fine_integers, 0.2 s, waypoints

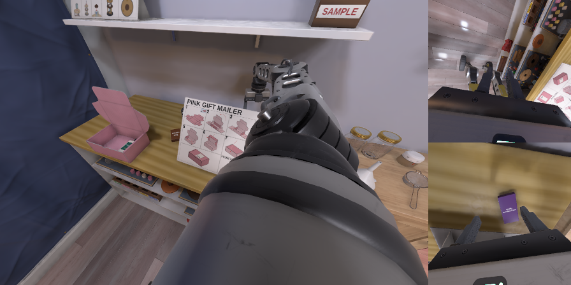R 201 -764 935, -4 3 -100, -89 -45 3, 86. L 354 175 941, 7 -40 -91, 16 -90 41, 30. Base. Head -62 44. Camera 78 -73 1351, 34 -64 -69, -88 -47 0
20140,-76435,93498,-26699,16525,833,8614,35401,17497,94069,27150,2383,447,3006,0,0,0,-10839,7665

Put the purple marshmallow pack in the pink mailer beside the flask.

19445,-75976,92798,-26815,16603,480,8614,35408,17494,94047,27151,2385,440,3006,6,5,2,-10821,7667
